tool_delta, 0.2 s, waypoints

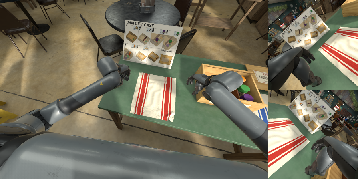R 344 534 346, 0 100 -2, -3 2 100, 60, tips 17 8 124, 27 85 125, 6 85 124, -13 40 67. L -61 532 414, 0 100 -1, -38 -1 -93, 60, tips 17 -9 124, 27 -85 125, 6 -85 124, -13 -40 66. Base. Head 8 58. Camera 666, 0 85 53, 100 0 0

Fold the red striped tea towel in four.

R548511533500500517499t500500500i500500499m500501500r500499500 L553480531501500490499t499500500i500499500m500500500r500500500 E500500
